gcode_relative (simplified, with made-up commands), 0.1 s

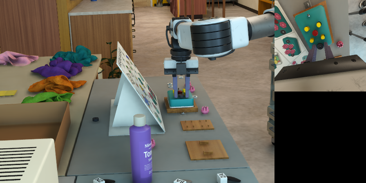R 532 -247 60, 0 0 -100, -95 32 0, 26. Base. Camera 1008 1079 497, -23 -93 -29, -97 25 -4

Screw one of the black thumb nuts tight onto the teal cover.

G91 G1 X0.1 Y-0.2 Z-0.5 A-0.1 B0.2 C11.5 S26.2
